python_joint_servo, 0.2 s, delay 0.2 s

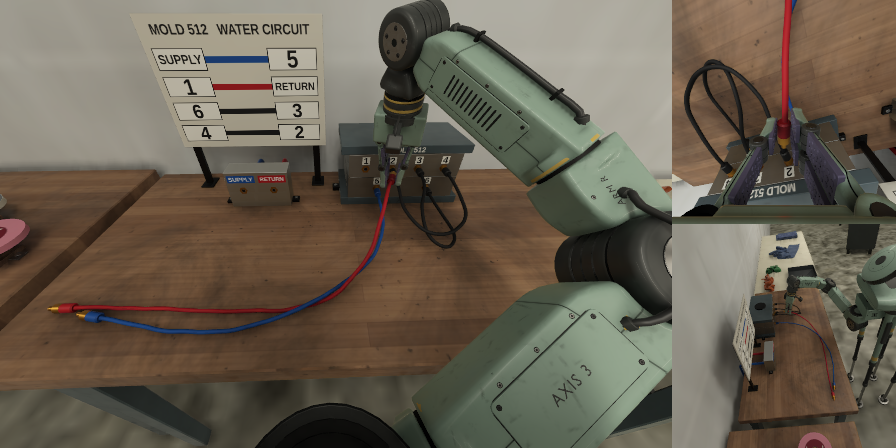R joints 68 110 -61 96 104 -108 54, 698 -140 163, 21 -8 -97, 34 94 0, 16. Torso joints 558. Base. Head -2 40. Camera 241 -3 417, 76 -3 -64, -4 -100 0
arm.servo_j([1.193, 1.925, -1.059, 1.677, 1.815, -1.878, 0.947])
arm.gripper.move(0.016)
torso.move(0.558)
base.move(0.000, 0.000, 0.000)
head.move(-0.036, 0.700)

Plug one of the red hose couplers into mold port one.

arm.servo_j([1.084, 1.861, -1.093, 1.642, 1.760, -1.830, 0.700])
arm.gripper.move(0.000)
